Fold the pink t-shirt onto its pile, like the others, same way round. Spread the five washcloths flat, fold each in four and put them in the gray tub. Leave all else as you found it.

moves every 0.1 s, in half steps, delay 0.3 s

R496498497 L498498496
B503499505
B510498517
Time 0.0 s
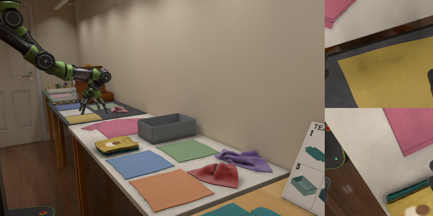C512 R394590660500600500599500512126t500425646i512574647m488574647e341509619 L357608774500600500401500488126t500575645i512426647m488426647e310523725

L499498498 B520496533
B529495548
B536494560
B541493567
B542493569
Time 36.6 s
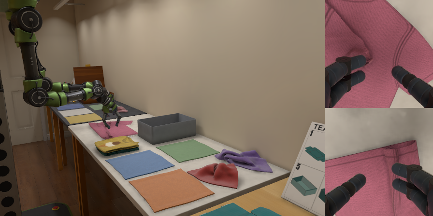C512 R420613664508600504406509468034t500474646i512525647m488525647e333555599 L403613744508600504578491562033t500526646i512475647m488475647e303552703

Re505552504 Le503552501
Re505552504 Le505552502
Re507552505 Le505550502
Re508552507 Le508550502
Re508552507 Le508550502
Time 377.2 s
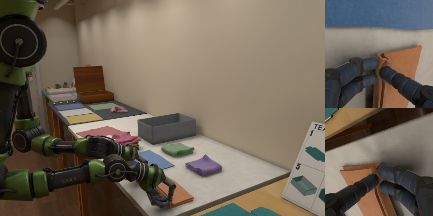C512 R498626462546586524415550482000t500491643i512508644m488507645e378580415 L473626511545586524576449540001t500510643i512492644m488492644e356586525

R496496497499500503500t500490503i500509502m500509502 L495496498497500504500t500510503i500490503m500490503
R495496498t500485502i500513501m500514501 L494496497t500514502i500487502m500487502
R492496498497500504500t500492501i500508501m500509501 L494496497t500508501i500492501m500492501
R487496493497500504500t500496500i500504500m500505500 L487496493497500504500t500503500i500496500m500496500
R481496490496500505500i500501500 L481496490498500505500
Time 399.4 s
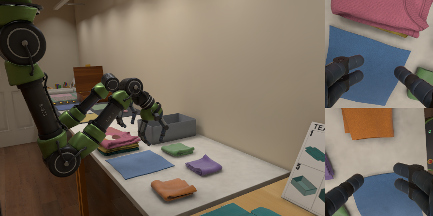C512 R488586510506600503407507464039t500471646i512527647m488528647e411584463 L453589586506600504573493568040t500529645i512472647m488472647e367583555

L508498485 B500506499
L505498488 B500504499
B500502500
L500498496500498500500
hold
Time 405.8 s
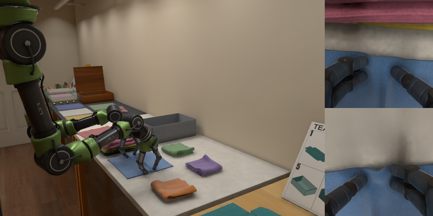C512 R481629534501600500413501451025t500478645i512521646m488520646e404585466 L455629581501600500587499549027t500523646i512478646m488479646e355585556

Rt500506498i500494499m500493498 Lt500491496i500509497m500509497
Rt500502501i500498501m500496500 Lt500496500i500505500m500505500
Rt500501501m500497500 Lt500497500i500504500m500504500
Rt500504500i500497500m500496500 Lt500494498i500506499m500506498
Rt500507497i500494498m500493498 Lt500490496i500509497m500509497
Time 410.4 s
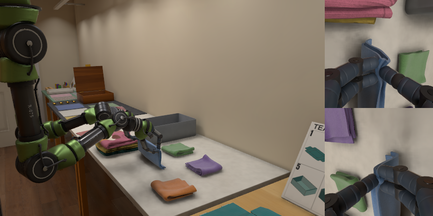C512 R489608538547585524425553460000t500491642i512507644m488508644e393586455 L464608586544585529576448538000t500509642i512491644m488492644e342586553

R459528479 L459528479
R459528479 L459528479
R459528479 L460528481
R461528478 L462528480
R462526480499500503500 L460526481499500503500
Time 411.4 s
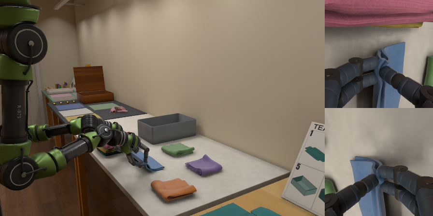C512 R473621530546586524424552460000t500491642i512507644m488508644e382584441 L448621578543585529577448538000t500509642i512491644m488492644e324584552

R486508492 L485508492
hold
hold
L498500501501500502500
hold
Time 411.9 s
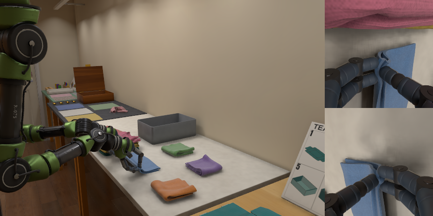C512 R468624527544587523423550460000t500492642i512507644m488508644e380583437 L443624575542586528577450538000t500509642i512491644m488492644e320583553

hold
hold
R495502498 L496502497
R491506496502500499500 L493504495
R487508493 L487508493501500497500
R487508493501500497500 L487508493
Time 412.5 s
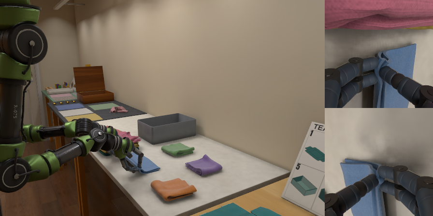C512 R468624527544587523423550460000t500492642i512507644m488508644e380583437 L443624575542586528578450538000t500509642i512491644m488492644e320583553

R487508493 L487508493
R487508493501500497500t500523487i500483492m500481491 L487508493501500497500t500476486m500519491
Rt500520489i500485493m500483492 Lt500477487i500518492m500518492
R493502495500500500500t500519490i500486494m500484493 L491502496500500500500t500478487i500517492m500517492
R494498497499500503500t500514493i500491496m500489495 L494498497499500503500t500484492i500512495m500512495
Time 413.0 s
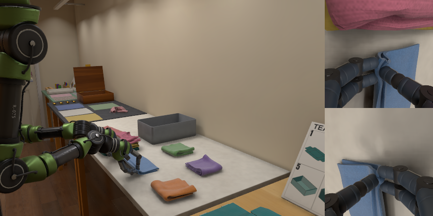C512 R466626526545586524424551460000t500491642i512507644m488508644e379583434 L441626574543586529577449538000t500509642i512491644m488492644e317583554

Rt500501500i500502501m500501500 Lt500498499i500500499m500499500
R496496497499500503500t500491503i500509502m500509502 L496496497499500503500t500508502i500492502m500491502
R496496497t500490503i500510502m500509502 L496496497499500503500t500510503i500490503m500490503
R495496496499500503500t500485503i500513502m500513502 L495496498t500514503i500487502m500487502
R494498497497500504500t500492501i500508501m500508501 L494496497499498503500t500508502i500493501m500492501
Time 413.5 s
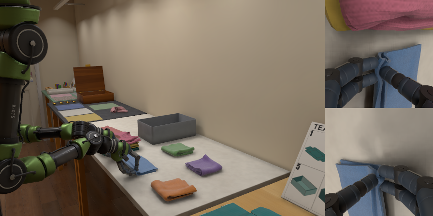C512 R465626525544586523423550460004t500489643i512511645m488511645e379582434 L439626573542586528578450538004t500511643i512489645m488489645e317582554

R487496493497500504500t500496500i500504500m500504500 L487496493497498504500t500504500m500496500
R481496490497500506500 L481496490496500505500
R474496487497500506500 L475496488497500506500
R474496487497500506500 L474496487497500506500
R473496488497500506500 L474496485497500506500
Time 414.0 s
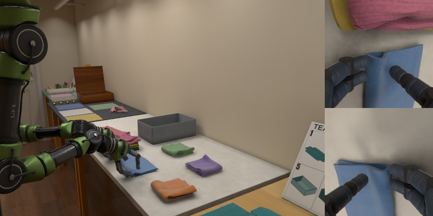C512 R463625524542588522422547459027t500477646i512521647m488521647e378582433 L438625572539588527579452539027t500523646i512479647m488478647e316582554

R473496488497500506500i500501500m500501500 L474496485497500506500i500499500
R472496486497500506500 L472496486497500506500
R474492487497500506500t500498500i500503500m500503500 L475492488497498506500t500502500i500497500m500498500
R486478492494502510500 L485478492494498510500i500498500
R497462499493502513500t500496500i500503500m500504500 L497462499492498515500t500504500i500496500m500496500
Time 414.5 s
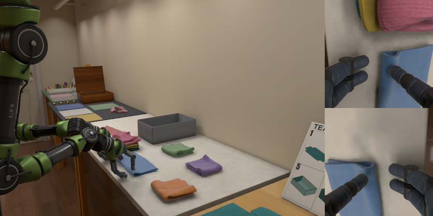C512 R457625521538590520420543458027t500477646i512522647m488522647e377581429 L432625569535590525581457540027t500523645i512478647m488478647e312581556

R507450505492500515500i500503500 L506450503491498516500
R510446506492500518500t500496500i500503500m500503500 L511444503492500518500t500504500i500497500m500496500
R510444506490498519500t500497500i500503500m500503500 L511444503492500518500i500497500
R508444507492500518500t500497500i500503500m500503500 L510444506491500516500
R514454513496512514500 L512448518492498514500
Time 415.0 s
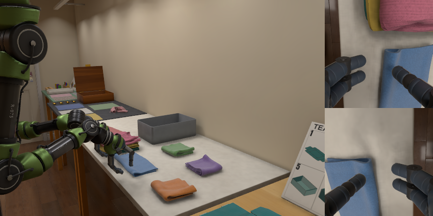C512 R456617521529594515416533457036t500473646i512526647m488526647e379582433 L431617569526594521584467544035t500527645i512474647m488474647e316582554

R518466520500526512500t500498500i500502500 L515452531491494509500
R521476525503534510500m500501500 L515456540492492507500
R522478527502538508500i500501500m500501500 L517458543493492504500
R520478528504538507500i500501500 L517458543493494504500
R520478528504538507500t500499500i500501500m500502500 L516456542493494504500
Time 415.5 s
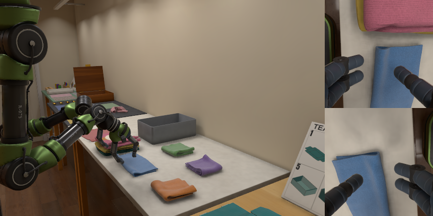C512 R459609524520597510409522466042t500470646i512529647m488529647e386585444 L434607573517597515585478547039t500529645i512472647m488472647e328585552

R522480527505538509500i500501500 L514456542491494505500
R522480527503538510500t500498500i500502500 L514456542491492505500
R522480527503538510500 L517458543493492504500
R522478527502538508500i500502500m500501500 L517458543493492504500
R522478527504538507500t500499500 L517458543493494504500
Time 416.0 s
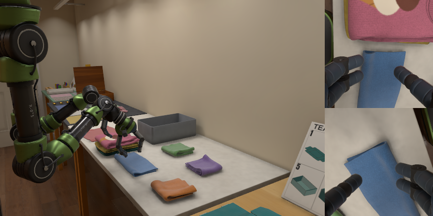C512 R464604530516598508402517493045t500469646i512530647m488531647e394586457 L437598583513599509583484553039t500529645i512472647m488472647e341586553

R519478526504536507500m500501500 L515458540493494504500
R512486518503526505500 L508470527
hold
R500496500 L499494503
hold
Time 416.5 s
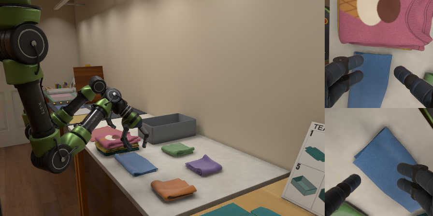C512 R469601536513599507403511520047t500467646i512532647m488531647e402584470 L441590591510599505581489557039t500529645i512472647m488472647e353585557

hold
hold
hold
hold
L499500498
hold
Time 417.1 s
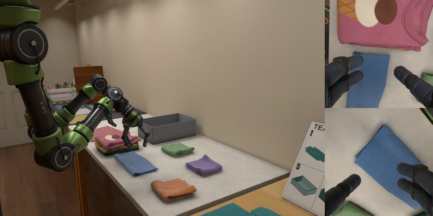C512 R469600536512599506403511522047t500467646i512532647m488532647e403584470 L441589592510599505581489558039t500529645i512472647m488472647e354585557

L499500498
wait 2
R499500498 L500496500
R499502498e499492498 L499490498e505492502
Re497484495 L499482498e503482501
Re495474491 L499472498e503470501
Re492466489 L499464498e503462501
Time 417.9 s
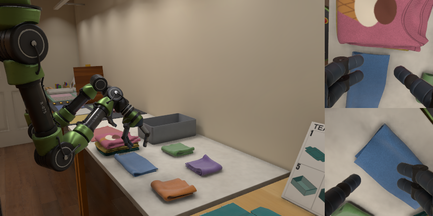C512 R469600536512599506403511522047t500467646i512532647m488532647e403584470 L441589592510599505581489558039t500529645i512472647m488472647e354585557

Re491460487 L497458499e503456501
Re491456487 L497452499e503452501
Re492454489 L497452499e503450501
Re492454489 L499454498e503452501
R497498499e494458489 L499458498e503456501
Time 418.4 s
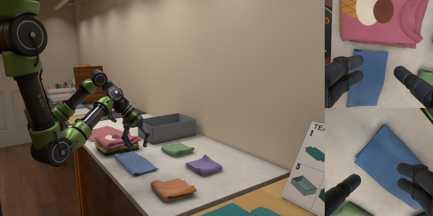C512 R469600536512599506403511522047t500467646i512532647m488532647e401577468 L441581592510599505581489558039t500529645i512472647m488472647e355577557

Re496464493 L499464498e503464501
Re497474495 L497472499e503472501
L497482499e503482501
R499498498
hold
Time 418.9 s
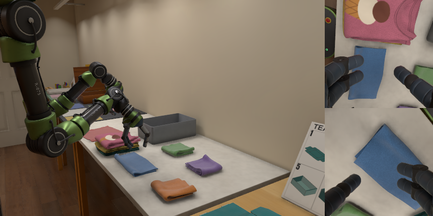C512 R469600536512599506403511522047t500467646i512532647m488532647e400569466 L441573592510599505581489558039t500529645i512472647m488472647e354569557

hold
R496508509501514502500
R491520521500528504500
R489528531498536505500 L499498498
R489530534498540505500
R489532534499540507500
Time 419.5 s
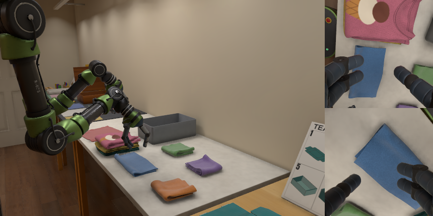C512 R469601537512599506404510526047t500467646i512532647m488532647e400567467 L441572592510599505581489558039t500529645i512472647m488472647e354568557

R488532532499540507500
R489532531499540507500
R489530531499540507500
R489530534501540506500
R489530534501540506500
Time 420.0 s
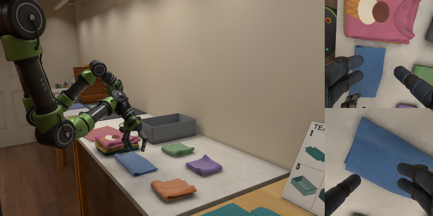C512 R466608544508600502415506552047t500467646i512532647m488532647e405565478 L441572592510599505581489558039t500529645i512472647m488472647e354568557

R488532532499540507500
R489532531499540507500
R489532531499540507500
R489532531501538506500
R493532520500526504500
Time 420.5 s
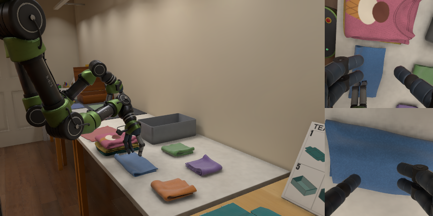C512 R464616551504600500434502575047t500467646i512532647m488532647e410560489 L441572592510599505581489558039t500529645i512472647m488472647e354568557

R496532509
R498534501
R497532499
R498528496
R499520498
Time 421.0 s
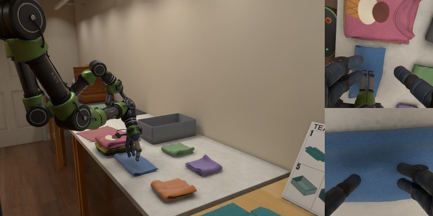C512 R462623556500600499451501587047t500467646i512532647m488532647e414557496 L441572592510599505581489558039t500529645i512472647m488472647e354568557

R499516498
R499512498
hold
Rm500501500
hold
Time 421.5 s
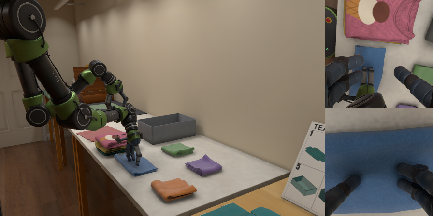C512 R462628556500600500451500587047t500467646i512532646m488531647e414556496 L441572592510599505581489558039t500529645i512472647m488472647e354568557

hold
Rt500504499i500498500m500498500
Rt500511498i500492499m500492499
Rt500518495i500487497m500487497
R498508496t500517495i500486497m500486497
Rt500514496i500487498m500487498
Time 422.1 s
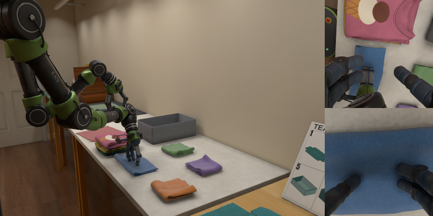C512 R462628556500600500451500587043t500470645i512530646m488530646e414556496 L441572592510599505581489558039t500529645i512472647m488472647e354568557

Rt500505500i500494500m500494500
Rt500500502i500498501m500498501
Rt500497503i500501502m500501502
Rt500493503i500504502m500504502
Rt500489503i500508502m500508502
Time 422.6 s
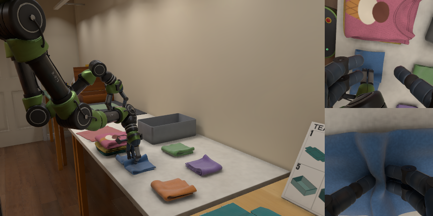C512 R462629556500600500451500587012t500486642i512516644m488516644e414556496 L441572592510599505581489558039t500529645i512472647m488472647e354568557

Rt500489502i500509502m500509502
Rt500489502i500510502m500510502
Rt500491502i500509503m500509503
Rt500497501i500505502m500504502
R498506496t500506499i500497500m500497500
Rt500515496i500490498m500490498
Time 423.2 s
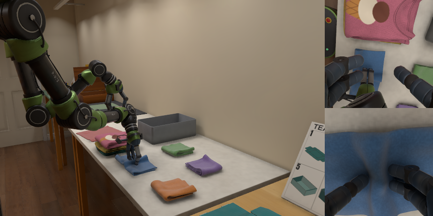C512 R462628556500600500451500587029t500476644i512522645m488522645e414556496 L441572592510599505581489558039t500529645i512472647m488472647e354568557

Rt500522492i500484495m500484495
Rt500524489i500481493m500481493
Rt500515494i500487496m500487496
Rt500506499i500494499m500493499
Rt500504500i500496500m500495500
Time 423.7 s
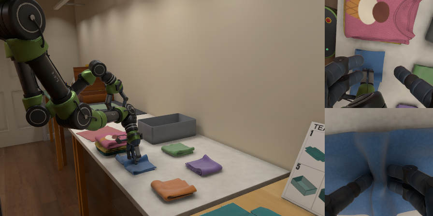C512 R462629556500600500451500587008t500489641i512514643m488514643e414556496 L441572592510599505581489558039t500529645i512472647m488472647e354568557

Rt500503500i500496500m500496500
Rt500509497i500491498m500491497
Rm500491497
Rt500517492i500485495m500485494
Rt500520490i500483493m500482493
Rt500522487i500481491m500480491
Rt500523487i500480491m500480491
Rm500480491
hold
